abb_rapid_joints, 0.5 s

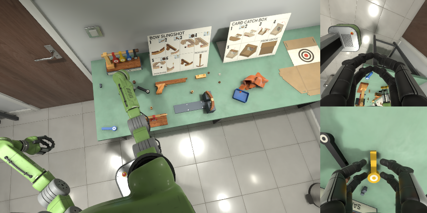R joints 6 30 12 48 35 -109 -77, 608 -253 892, 0 0 -100, -28 96 0, 30, tips 18 -23 146, 18 23 147, -18 23 147, -18 -23 147. L joints 21 -9 62 57 80 -152 -132, 484 285 1013, 0 -27 -96, 100 -1 0, 0, tips 19 6 146, 18 -7 146, -18 -8 146, -18 5 146. Torso joints 842. Base. Camera 120 -241 2052, 25 -14 -96, -47 -88 0
T_ROB_R: MoveAbsJ [6.1,30.0,12.0,48.0,35.3,-109.2,-77.2], vmax, fine, tool0;
T_ROB_R: g_MoveTo 29.7;
T_ROB_R: Set_thumb [18.3,-23.1,146.3];
T_ROB_R: Set_index [18.4,22.6,146.9];
T_ROB_R: Set_middle [-18.4,23.2,147.0];
T_ROB_R: Set_ring [-18.4,-23.1,146.6];
T_ROB_L: MoveAbsJ [21.1,-8.8,61.5,56.7,79.6,-152.1,-132.0], vmax, fine, tool0;
T_ROB_L: g_MoveTo 0.0;
T_ROB_L: Set_thumb [18.9,5.7,145.9];
T_ROB_L: Set_index [18.4,-7.2,146.4];
T_ROB_L: Set_middle [-18.4,-8.4,145.5];
T_ROB_L: Set_ring [-18.4,4.7,145.6];
Set_torso [841.6];
Set_base [0.0,0.0,0.0];

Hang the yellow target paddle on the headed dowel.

T_ROB_R: MoveAbsJ [6.0,33.3,8.0,43.9,32.0,-102.6,-80.2], vmax, fine, tool0;
T_ROB_R: g_MoveTo 29.3;
T_ROB_R: Set_thumb [18.3,-23.2,146.3];
T_ROB_L: Set_thumb [18.9,3.4,144.9];
T_ROB_L: Set_index [18.4,-4.2,144.4];
T_ROB_L: Set_middle [-18.4,-5.1,144.2];
T_ROB_L: Set_ring [-18.4,0.8,144.8];
